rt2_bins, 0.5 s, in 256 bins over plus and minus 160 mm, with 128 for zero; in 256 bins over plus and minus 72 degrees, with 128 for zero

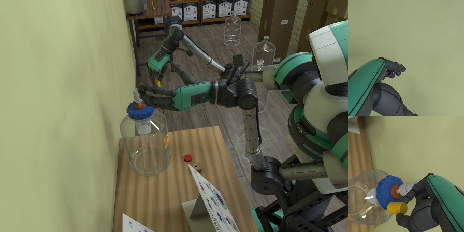R 574 -406 1167, 17 -24 -96, 77 64 -3, 11, tips 16 29 124, 15 64 125, 7 45 62, -10 43 56, -22 42 51. L 567 30 1432, 64 -75 16, -77 -63 13, 96, tips 15 12 123, 21 -106 124, 4 -106 125, -13 -107 122, -28 -104 102. Base. Camera 571 617 1763, -5 -78 -62, -99 11 -7

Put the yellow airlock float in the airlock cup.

0 193 147 151 128 129 128 255 128 128 128 128 128 128 128 128 128 128 128 128 128 128 128 128 128 128 128 128 128 0 128 128 128 128 128 128 128 128 128 128 128 128 128 128 128 128 128 128
